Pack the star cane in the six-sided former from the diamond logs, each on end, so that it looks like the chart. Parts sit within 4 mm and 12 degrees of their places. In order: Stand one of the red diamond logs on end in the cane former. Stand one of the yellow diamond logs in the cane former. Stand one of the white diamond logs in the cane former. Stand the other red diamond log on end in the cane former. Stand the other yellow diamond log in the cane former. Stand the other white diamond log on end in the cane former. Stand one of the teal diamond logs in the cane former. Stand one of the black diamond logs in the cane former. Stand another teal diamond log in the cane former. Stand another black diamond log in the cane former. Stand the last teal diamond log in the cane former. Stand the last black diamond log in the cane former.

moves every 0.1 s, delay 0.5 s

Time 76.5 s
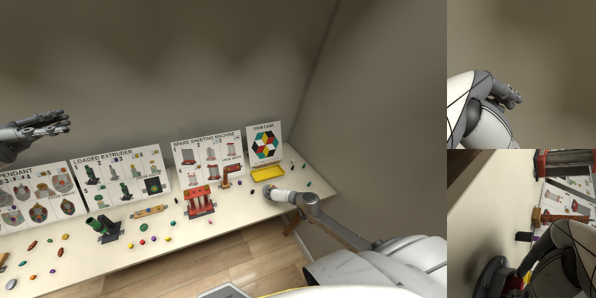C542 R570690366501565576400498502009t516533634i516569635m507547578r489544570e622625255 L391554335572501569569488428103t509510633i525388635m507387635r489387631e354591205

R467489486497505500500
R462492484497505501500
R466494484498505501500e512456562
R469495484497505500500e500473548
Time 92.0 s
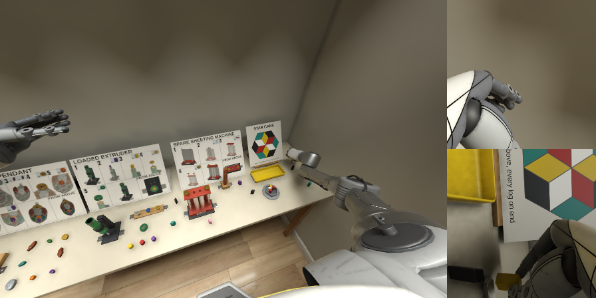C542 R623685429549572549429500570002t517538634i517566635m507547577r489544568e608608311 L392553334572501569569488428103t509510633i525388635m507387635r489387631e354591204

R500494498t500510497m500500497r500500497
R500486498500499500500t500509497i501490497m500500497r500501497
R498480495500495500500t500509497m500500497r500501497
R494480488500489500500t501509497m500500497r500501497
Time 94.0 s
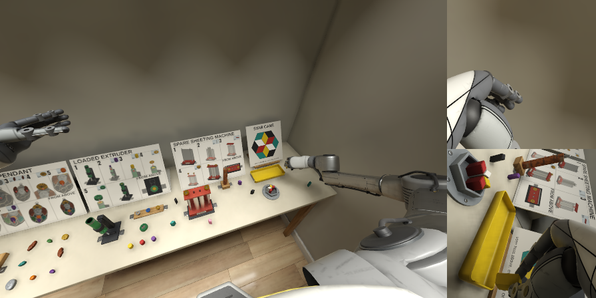C542 R601671400501573568400500502000t517540634i517565635m507548568r489546560e634585296 L391553335572501569569488428103t509510633i525388635m507387635r489387631e354591204

R482499474499482500500t500510497
R482500475499482500500t500510497
R482501475499481500500t500510497
R482503476499481500500t500510497
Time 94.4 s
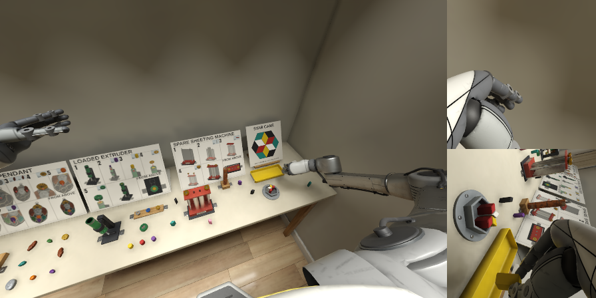C542 R592671388483574565403500475000t517540634i517565635m507548568r489546560e636581296 L391554335572501569569488428103t509510633i525388635m507387635r489387631e354591204

R483504478498482500500t500510497
R485504480498482500500t501510497
R489506485499484500500t501510497e490503513
R493508491499488500500t501510497
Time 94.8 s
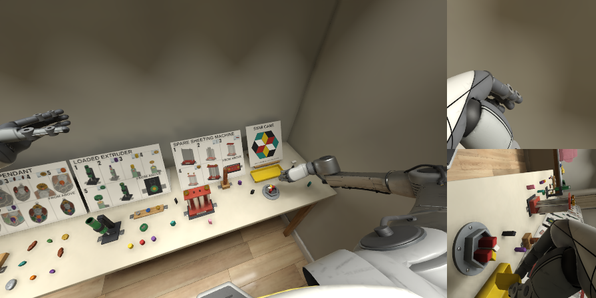C542 R584671377467575558413501450000t517540634i517565635m507548568r489546560e636579297 L391553335572501569569488428103t509510633i525388635m507387635r489387631e354591204

R496507495499493500500t501510497
Rt501510497
Rt501510497
Rt501510497
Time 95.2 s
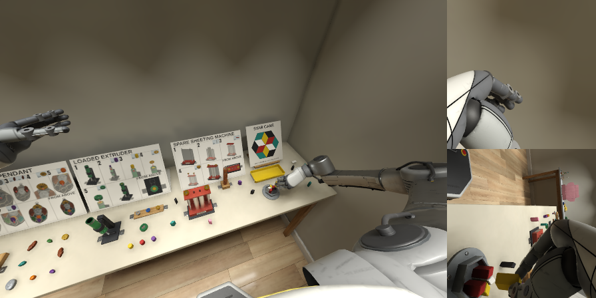C542 R577673368454576547429500429000t517540634i517565635m507548568r489546560e634579301 L391554335572501569569488428103t509510633i525388635m507387635r489387631e354591204

Rt501510497
R500501500t501510496
R500504500500502501500t501510496
R500506500t501509497
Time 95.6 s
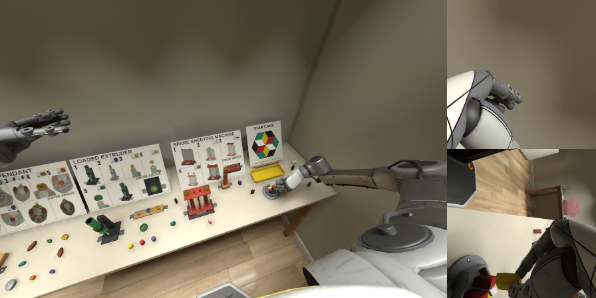C542 R575676366450576542435500424000t517540634i517565635m507548568r489546560e632581304 L391553334572501569569488428103t509510633i525388635m507387635r489387631e354591204

R500507499499502501500
R500507498
R500508498t501510497i501491497
R500509499
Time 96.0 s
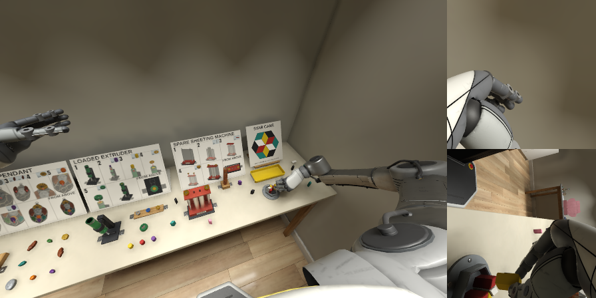C542 R576676367450576542435500424000t517540634i517565635m507548568r489546560e631581304 L391553335572501569569488428103t509510633i525388635m507387635r489387631e354591204

R500510499
R500509499
R500509499
R500508499
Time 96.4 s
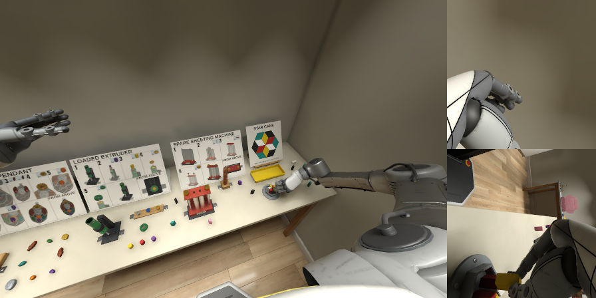C542 R576680367450576542433498426000t517540634i517565635m507548568r489546560e630584304 L391553334572501569569488428103t509510633i525388635m507387635r489387631e354591204

R500508499t501510497
R500507499t501510497
R499505499t501510497
R500502499t500510497
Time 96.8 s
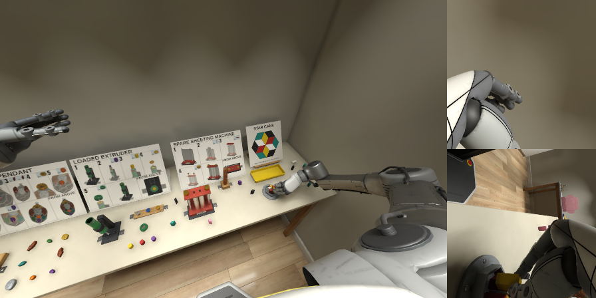C542 R576684367450576542433498425000t517540634i517565635m507548568r489546560e628588304 L391553334572501569569488428103t509510633i525388635m507387635r489387631e354591204

R500501499t500510497
Rt500510497
Rt500510497
Rt500510497
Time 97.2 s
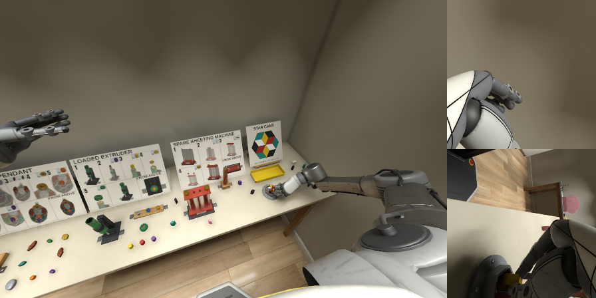C542 R576688367450576542433498426000t517540634i517565635m507548568r489546560e627591304 L391553334572501569569488428103t509510633i525388635m507387635r489387631e354591204

Rt500510497
Rt500510497
Rt500505499i501495499
Rt500500499i500499500
Rt500499500i500501500
hold
Rt500499500i500501500
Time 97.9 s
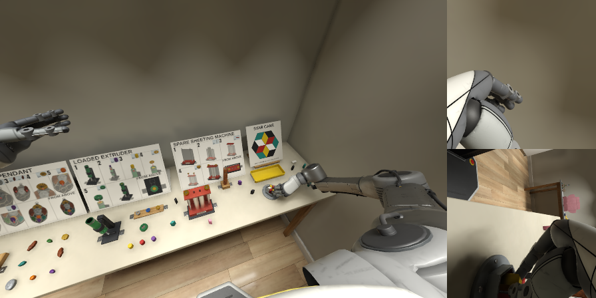C542 R576689367450576542433498426000t517540634i517565635m507548568r489546560e626592304 L391553334572501569569488428103t509510633i525388635m507387635r489387631e354591204

Ri500501500
Rt500498500i500502500
Rm500500501r500500501
Rt499496500m500498504r500498505
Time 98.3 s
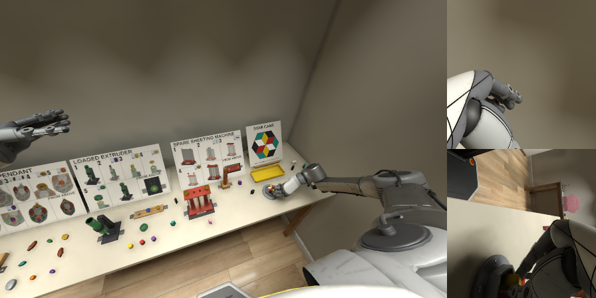C542 R576689367450576542433498426003t517538634i517566635m507548568r489546560e626592304 L391553334572501569569488428103t509510633i525388635m507387635r489387631e354591204

Rm499499508r500499506
R500497499i499500500m499501505r500499506
R500493499m500500503r500499506
R500488499t500499500m500500502
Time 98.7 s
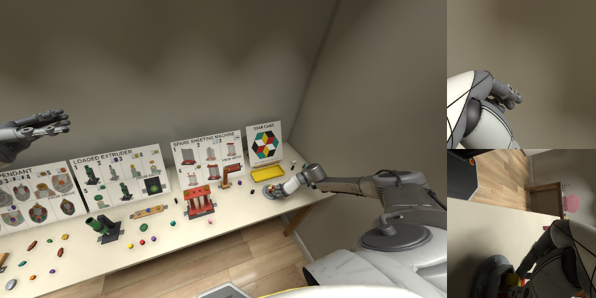C542 R576689367450576542433498426005t516537634i517568635m507548568r489546560e626592304 L391553334572501569569488428103t509510633i525388635m507387635r489387631e354591204

R500484499500501500500
R501482500500505500500m500500502r500500501
R504482503499511500500m500500502
R506483506499515500500m500500502
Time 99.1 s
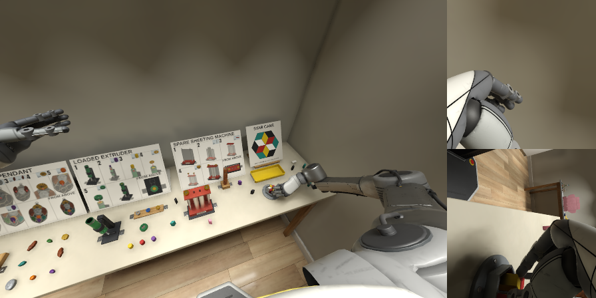C542 R576688367450576542433498426009t516533634i517569635m507548575r489545567e626592304 L391553334572501569569488428103t509510633i525388635m507387635r489387631e354591204

R508486509499517500500m500500502
R509489511499518501500m500500502
R510491512499518501500
R511492513499518500500
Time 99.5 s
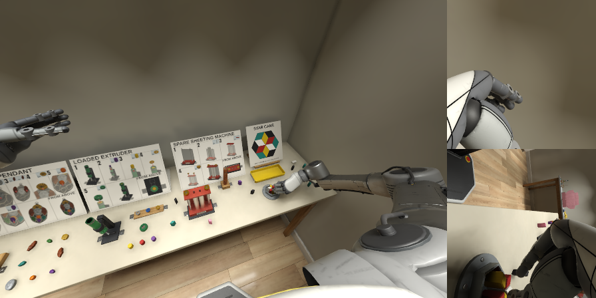C542 R576682367453576545429498429009t516533634i516569635m507547577r489544571e630587303 L391553334572501569569488428103t509510633i525388635m507387635r489387631e354591204

R511493514499518500500
R511494514499518501500
R512494514499518501500
R512495515500518500500
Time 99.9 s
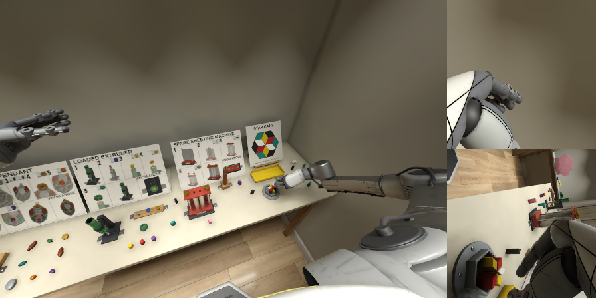C542 R580676373465577553414496450009t516533634i516569635m507547579r489544571e635582298 L391553335572501569569488428103t509510633i525388635m507387635r489387631e354591204

R512496516500518500500
R512496517499519501500
R513497517499519501500
R513497518500518500500
